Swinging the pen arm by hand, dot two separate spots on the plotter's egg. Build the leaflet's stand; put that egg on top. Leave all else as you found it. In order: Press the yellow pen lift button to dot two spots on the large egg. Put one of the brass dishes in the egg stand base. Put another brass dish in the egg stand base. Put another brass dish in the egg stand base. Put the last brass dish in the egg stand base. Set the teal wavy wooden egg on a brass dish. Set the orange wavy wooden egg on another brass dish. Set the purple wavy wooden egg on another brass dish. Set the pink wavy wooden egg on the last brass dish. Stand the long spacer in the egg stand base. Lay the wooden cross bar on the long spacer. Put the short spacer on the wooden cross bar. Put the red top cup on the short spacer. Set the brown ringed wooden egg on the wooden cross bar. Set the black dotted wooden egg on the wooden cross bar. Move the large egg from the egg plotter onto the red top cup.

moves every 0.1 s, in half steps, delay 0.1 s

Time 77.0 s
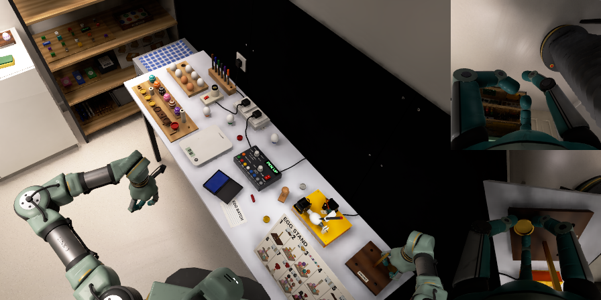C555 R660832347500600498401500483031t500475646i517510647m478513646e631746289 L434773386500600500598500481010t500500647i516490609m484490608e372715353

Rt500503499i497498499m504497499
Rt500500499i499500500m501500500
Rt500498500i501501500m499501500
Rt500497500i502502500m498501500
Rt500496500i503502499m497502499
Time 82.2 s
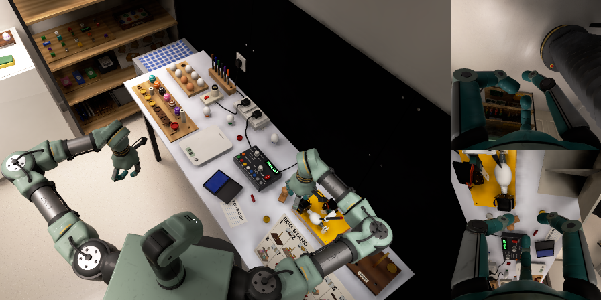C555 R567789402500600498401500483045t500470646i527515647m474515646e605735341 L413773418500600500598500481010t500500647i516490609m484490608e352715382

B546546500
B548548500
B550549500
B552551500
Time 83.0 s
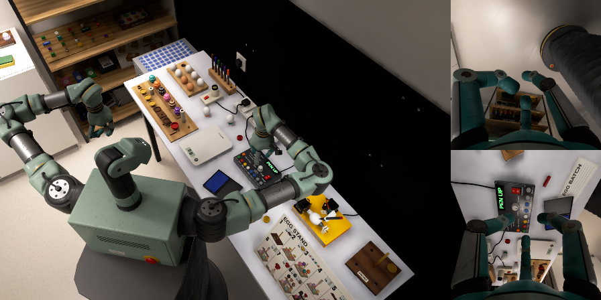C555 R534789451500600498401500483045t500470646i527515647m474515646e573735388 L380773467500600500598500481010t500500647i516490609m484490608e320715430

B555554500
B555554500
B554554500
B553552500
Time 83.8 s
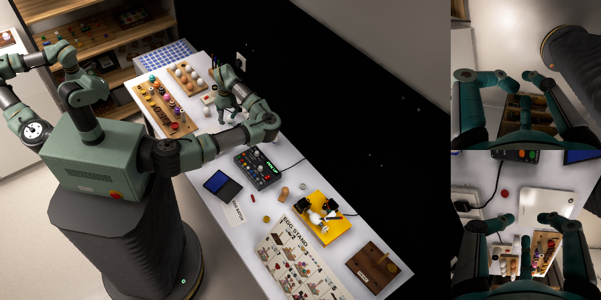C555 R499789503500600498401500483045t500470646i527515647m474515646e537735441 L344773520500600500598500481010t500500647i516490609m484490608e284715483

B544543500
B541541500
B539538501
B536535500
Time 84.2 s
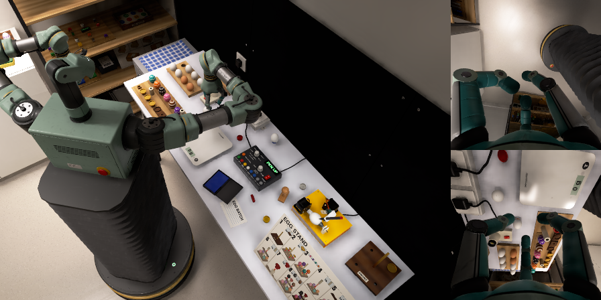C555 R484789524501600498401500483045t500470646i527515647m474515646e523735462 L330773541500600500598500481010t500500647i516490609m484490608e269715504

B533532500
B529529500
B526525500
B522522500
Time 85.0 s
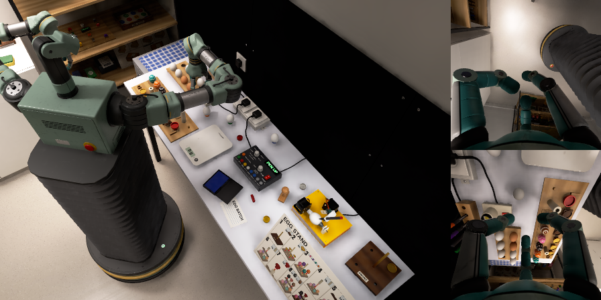C555 R468789548501600498401500483045t500470646i527515647m474515646e506735488 L314773565501600500598499481010t500500647i516490609m484490608e252715530

hold
hold
hold
hold
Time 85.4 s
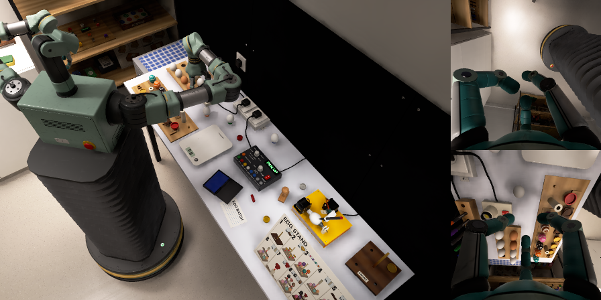C555 R468789549500600498401500483045t500470646i527515647m474515646e504735490 L313773565500600500598500481010t500500647i516490609m483490608e251715532

hold
hold
hold
hold
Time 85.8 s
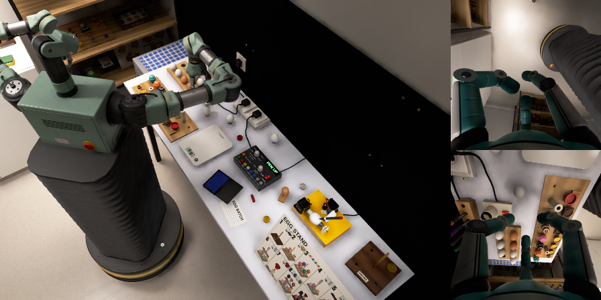C555 R468789549500600498401500483045t500470646i527515647m474515646e504735490 L313773566500600500598500481010t500500647i516490609m484490608e251715532

hold
R484504504500498500500
R466514510500494500500
R434528520500488500500
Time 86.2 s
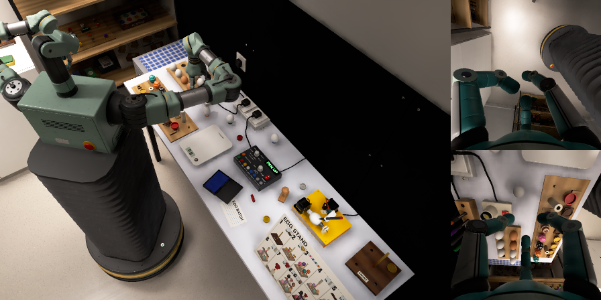C555 R467789549500600498401500483045t500470646i527515647m474515646e504735490 L313773565500600500598500481010t500500647i516490609m484490608e251715532

R407538528500484500500
R381550538501480501500
R362558545501476501500
R349562548503474500500
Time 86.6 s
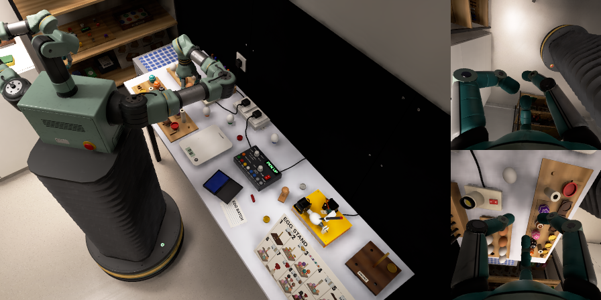C555 R453796554500600498403500475045t500470646i527515647m474515646e499739499 L313773566500600500598500481010t500500647i516490609m484490608e251715532

R345564550503474500500
R344566548503472500500
R344566548501472501500
R344566548501472501500
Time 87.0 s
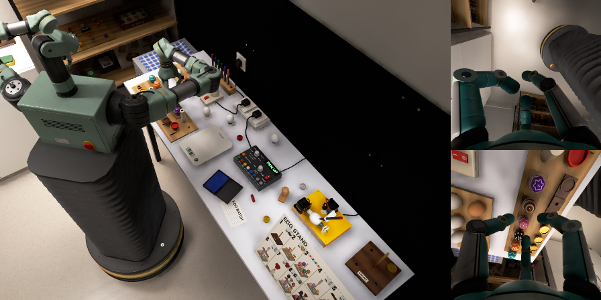C555 R430806562501600499408500461045t500470646i527515647m474515646e484747514 L313773566500600500598500481010t500500647i516490609m484490608e251715532

R346566548501474501500
R356560544503476500500
R374556540503478500500
R408550527504484502500
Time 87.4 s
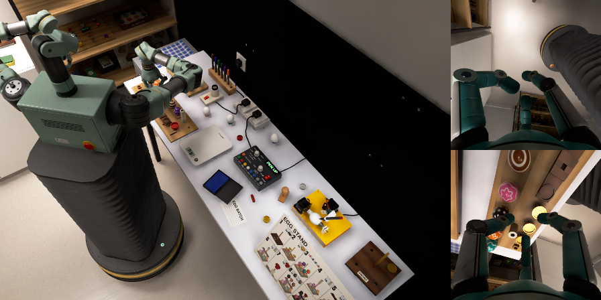C555 R406816570501600499414500449045t500470646i527515647m474515646e464753526 L313773566500600500598500481010t500500647i516490609m484490608e251715532

R441544516
R471530507501494501500
hold
hold
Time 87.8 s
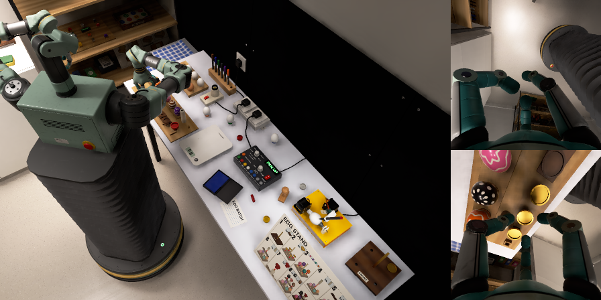C555 R396823573500600500417500444045t500470646i527515647m474515646e452758529 L313773566500600500598500481010t500500647i516490609m484490608e251715532

hold
hold
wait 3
R504498499
hold
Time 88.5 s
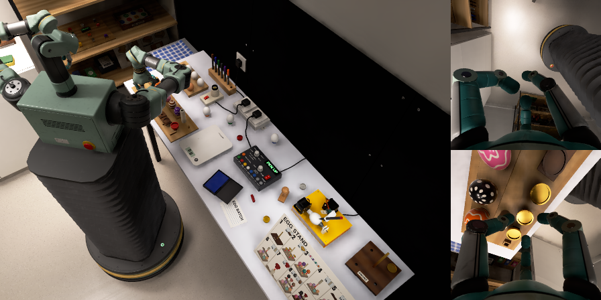C555 R396823573500600500418500443045t500470646i527515647m474515646e451758529 L313773566500600500598500481010t500500647i516490609m484490608e251715532

hold
hold
hold
R503512497503500500500
R501528499e493510498
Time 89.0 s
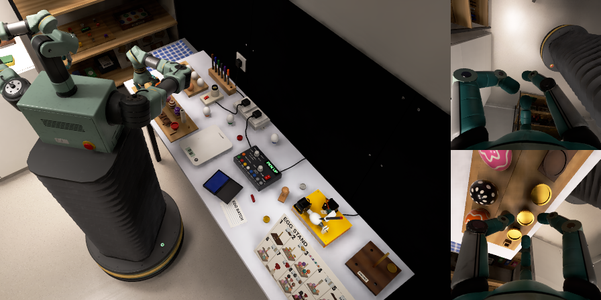C555 R396824573500600500418500443045t500470646i527515647m474515646e451758529 L313773566500600500598500481010t500500647i516490609m484490608e251715532

R501540499e492514497
R501542499
R501532499
hold
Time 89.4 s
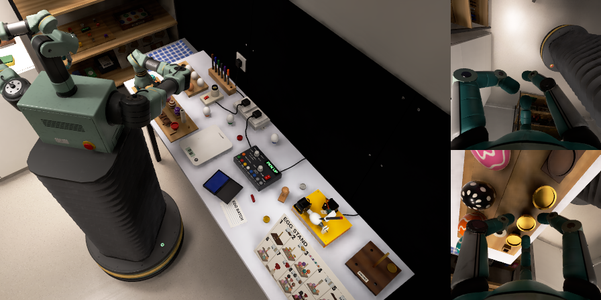C555 R397829573500600501417500444045t500470646i527515647m474515646e451760529 L313773566500600500598500481010t500500647i516490609m484490608e251715532

hold
hold
hold
Rt500504500i496498499m503499500
Ri495497499m504498500
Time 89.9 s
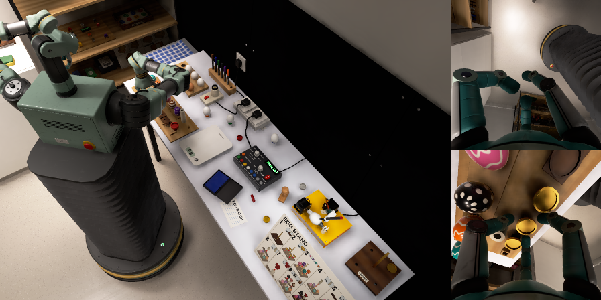C555 R397831573500600501418500443045t500470646i527515647m474515646e450761528 L313773566500600500598500481010t500500647i516490609m484490608e251715532

Rt500504500i495497500
Rt500504500i496498500m503498500
Rt500504500i496498500m503498500
Rt500504500i496498500m503498500
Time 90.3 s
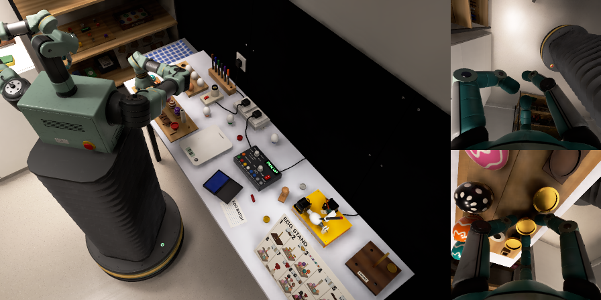C555 R397831573500600501418500443035t500475646i522512647m477513646e450761528 L313773566500600500598500481010t500500647i516490609m484490608e251715532

Rt500501500i499499500m501500500
Rt500503499i495497498m505497498
Rt500507497i490495495m509495496
Rt500508496i488494494m511494495
R500494497i489494495
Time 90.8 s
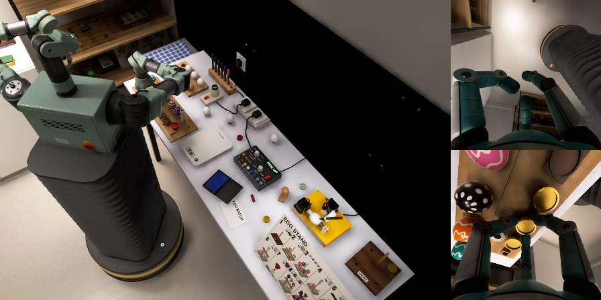C555 R397831573500600501418500443031t500477646i520511646m479512646e450761528 L313773566500600500598500481010t500500647i516490609m484490608e251715532

R500476497i490495496
R506452495
R530424486m510494496
R562406473
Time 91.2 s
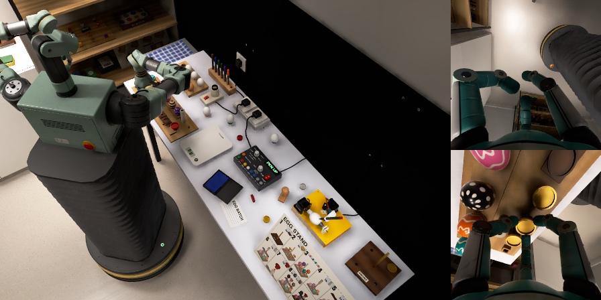C555 R397828573500600501418500443031t500477646i520511646m479513646e451760529 L313773566500600500598500481010t500500647i516490609m483490608e251715532

R598394459
R626390448
R643388440
R649386437
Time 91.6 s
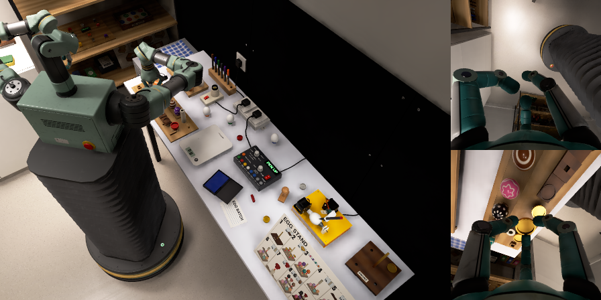C555 R411812568500600501417501444031t500477646i519511646m479513646e465751526 L313773566501600500598500481010t500500647i516490609m484490608e251715532

R650386436
R650386436
R652386435
R650388436
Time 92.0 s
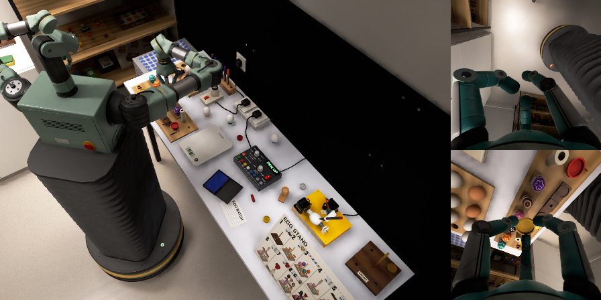C555 R434795559500600501418501443031t500477646i519511646m479513646e486739514 L313773566500600500598500481010t500500647i516490609m484490608e251715532

R642394439i491495496m510493495
R630404444
R604422454
R578440464
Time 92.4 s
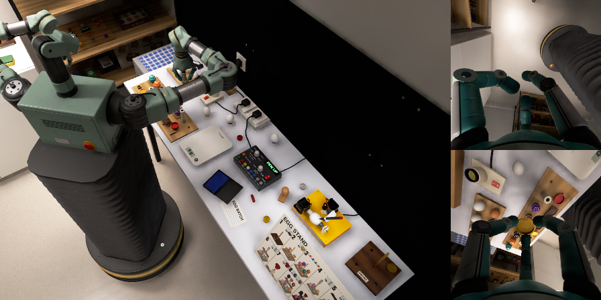C555 R456780550500600501418501443031t500477646i519511646m479512646e501727498 L313773566500600500598500481010t500500647i516490609m484490608e251715532

R546462477
hold
R509490495
hold
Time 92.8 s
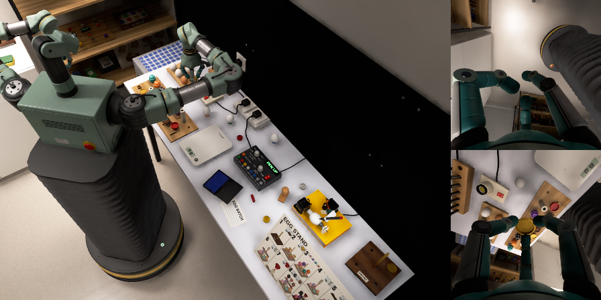C555 R464774547500600501418500443031t500477646i519511646m479512646e505723490 L313773566500600500598500481010t500500647i516490609m484490608e251715532

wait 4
R499498499
hold
R497498497i492494497m509492496
hold
hold
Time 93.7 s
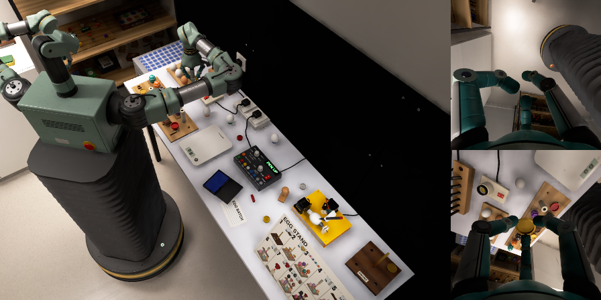C555 R464774547500600501418500443031t500477646i519511646m479512646e505723490 L313773566500600500598500481010t500500647i516490609m484490608e251715532

hold
hold
B499499500
B496497500
B492493500
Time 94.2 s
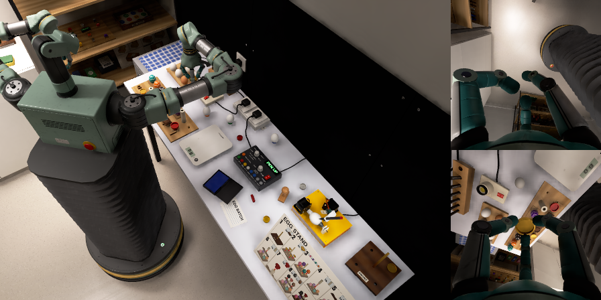C555 R464774546500600501418500443031t500476646i519511646m478511646e505723489 L313773566500600500598500481010t500500647i516490609m484490608e251715532

B488489500
R503496494 B484485500
B479482500
B475478500
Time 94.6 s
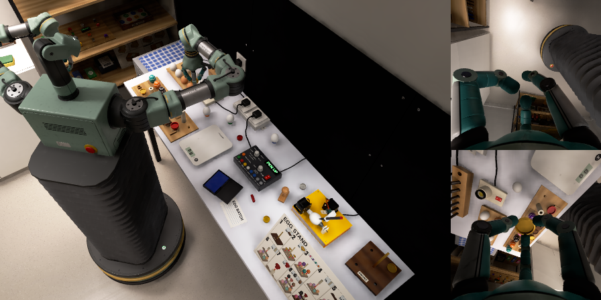C555 R466774541500600501418500443031t500476646i519511646m478511646e509723484 L316773560501600500598499481010t500500647i516490609m484490608e254715526

B472475500
B468472500
B464469501
B461465501
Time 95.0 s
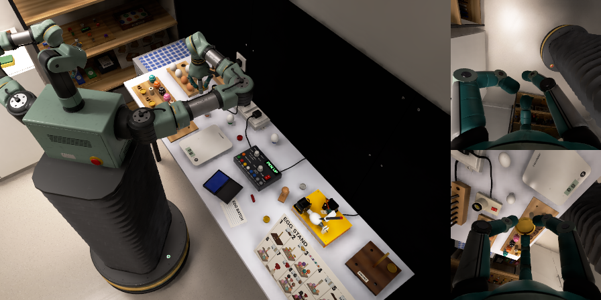C555 R474774528500600501418500443031t500476646i519511646m478511646e516723471 L324773547500600500598500481010t500500647i516490609m484490608e262715513

B458462500
B455460500
B453458500
B450456500
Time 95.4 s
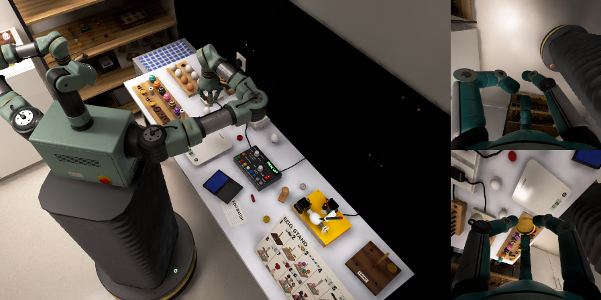C555 R486774508500600501418500443031t500476646i519511646m478511646e528723451 L336773527500600500598500481010t500500647i516490609m484490608e274715493

R500498497 B448454500
B446453501
B445451501
B444450500
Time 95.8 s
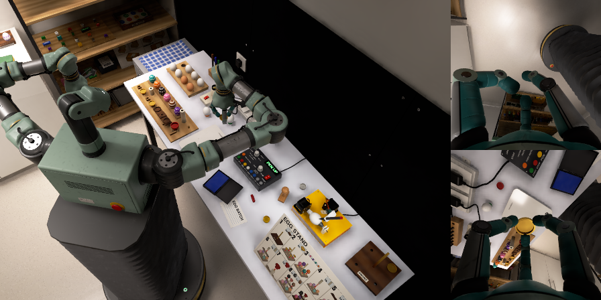C555 R501774484500600501418500443031t500476646i519511646m478511646e543723427 L351773502500600500598500481010t500500647i516490609m484490608e289715468

B443449500
B442449500
Ri492495496m510494495 B442449500
B443449500
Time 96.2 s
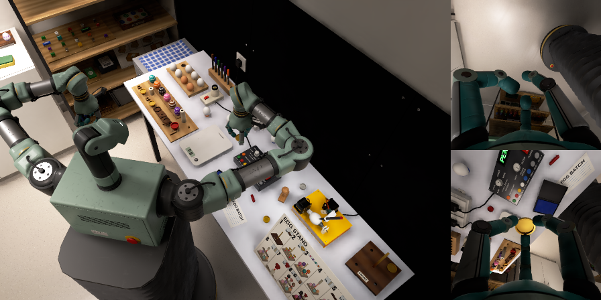C555 R518774457500600501418500443031t500476646i519511646m478511646e560723400 L368773475500600500598500482010t500500647i516490609m484490608e305715441

B443449501
B444450501
B445451500
B446452500
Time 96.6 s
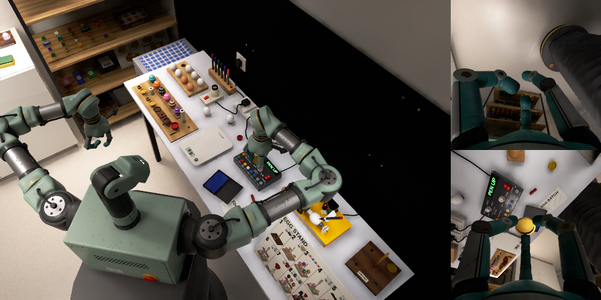C555 R534774429500600501418500443031t500476646i519510646m479512646e576723373 L384773447500600500598500482010t500500647i516490609m484490608e322715413

B447454500
B449456500
B452458500
B455460501
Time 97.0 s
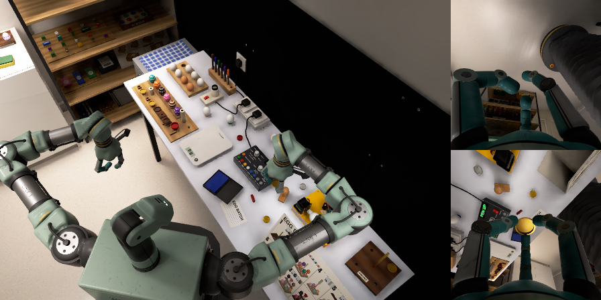C555 R550774404500600501418500443031t500476646i519510646m479512646e591723347 L400773422500600500598500482010t500500647i516490609m484490608e337715388

B458462501
B461465500
B464468500
B467471500
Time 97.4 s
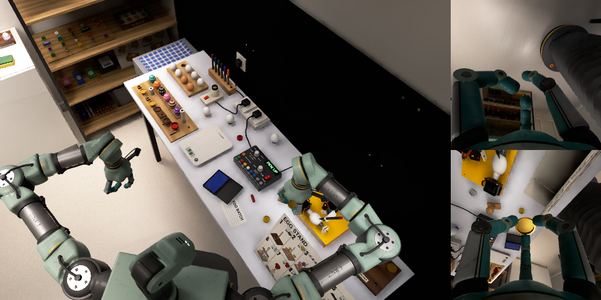C555 R562774383500600501418500443031t500476646i519510646m479512645e604723327 L412773401500600500598500482010t500500647i516490609m484490608e350715368

B470474500
B474477500
B479481500
B483485500
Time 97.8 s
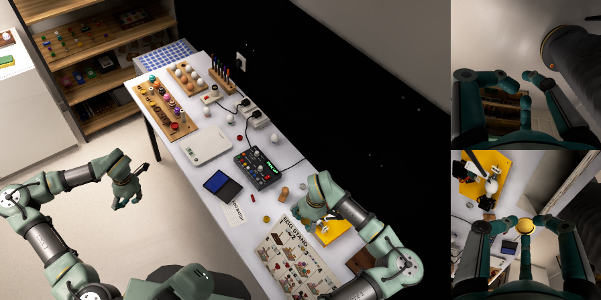C555 R571774369500600501418500443031t500476646i519510646m479512645e613723312 L421773387500600500598500482010t500500647i516490609m484490608e359715353

B487489500
B491492500
hold
hold
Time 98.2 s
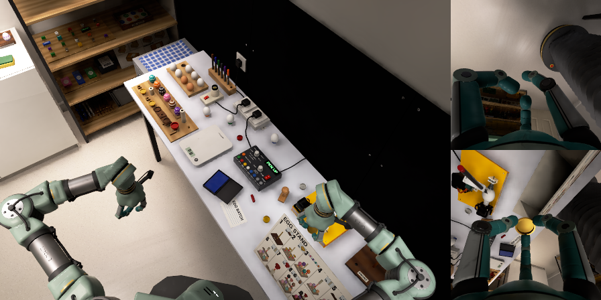C555 R575774362500600501418500443031t500476646i519510646m479512645e617723306 L425773380500600500598500482010t500500647i516490609m484490608e363715346

hold
Rt499508497i493495497m510493496
hold
hold
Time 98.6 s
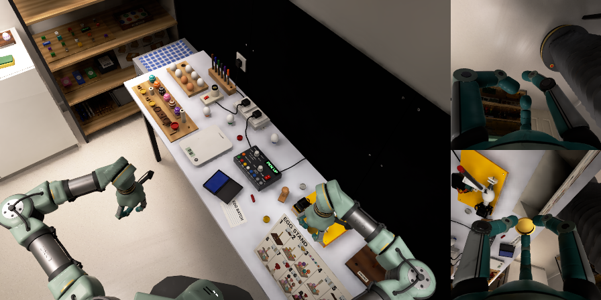C555 R575774363500600501418500443031t500476646i519510646m479512646e617723306 L425773381500600500598500482010t500500647i516490609m484490608e363715346

hold
hold
hold
R500500497
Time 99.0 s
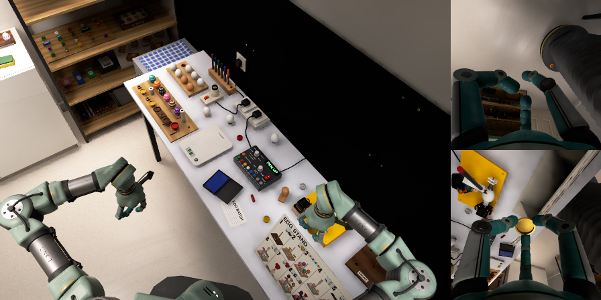C555 R575774362500600501418500443031t500476646i520510646m479512646e617723305 L425773380500600500598500482010t500500647i516490609m484490608e363715346

R512508486
R530522473
R556544455
R578566437
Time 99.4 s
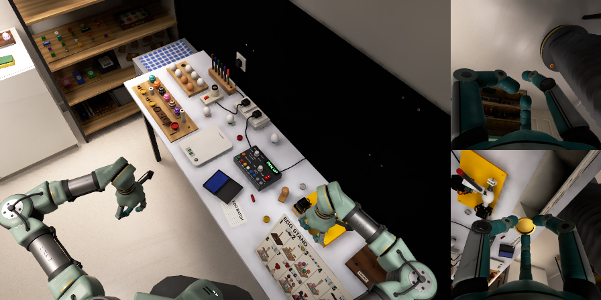C555 R577775361500600501418500443031t500476646i520510646m479512646e618723304 L425773380500600500598500482010t500500647i516490609m484490608e363715346

R602584425
R618596415
R626602413
R631604412
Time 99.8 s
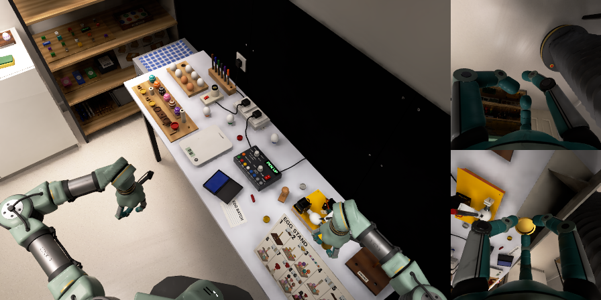C555 R590787351500600501418500443031t500476646i520510646m479512646e624728288 L425773380500600500598500482010t500500647i516490609m484490608e363715346

R635606416t499508497i493496497m510492495
R638606424
R642606437
R647604451
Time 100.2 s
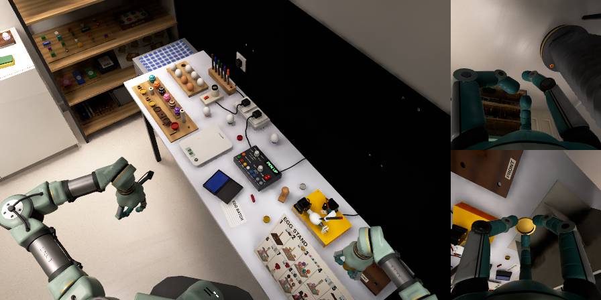C555 R611803339499600501418500443031t500476646i520510646m479512646e626731271 L425773380500600500598500482010t500500647i516490609m484490608e363715346

R643596471
R634586487500500497500
R603572498
R569558502
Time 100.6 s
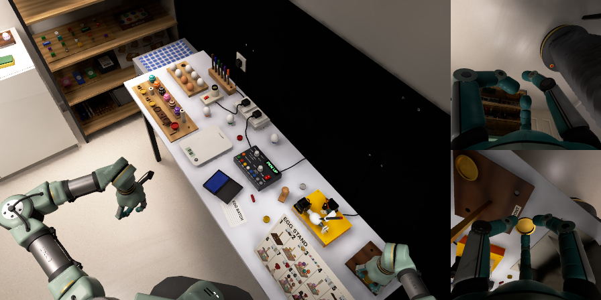C555 R633819334499600500418499443031t500476646i520510646m479511646e626733268 L425773380500600500598500482010t500500647i516490609m484490608e363715346

R537536502
hold
R504504499t499507498i494497498m508493497
Rt500506498i496498498m506494497
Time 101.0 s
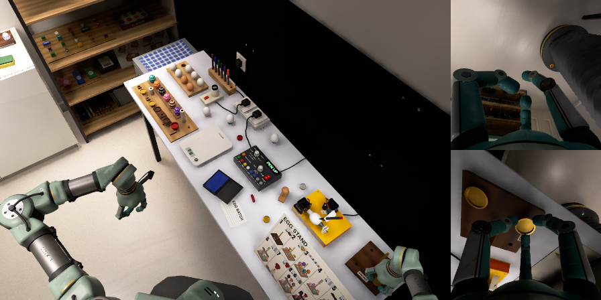C555 R642827334500600500418500443031t500476646i520510646m479511646e626737272 L425773380500600500598500482010t500500647i516490609m484490608e363715346

hold
hold
hold
hold
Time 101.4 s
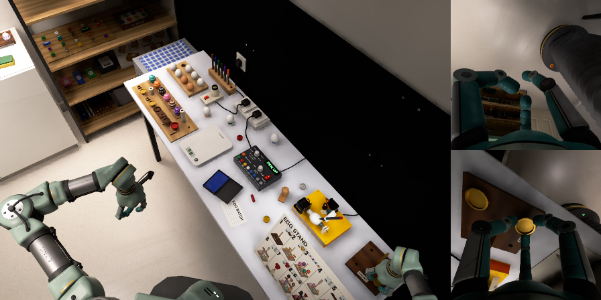C555 R642827334500600501418500443031t500476646i520511646m478511646e626737272 L425773380500600500598500482010t500500647i516490609m484490608e363715346

R494496500
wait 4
R499498499
R499502496499500499500
R497504494
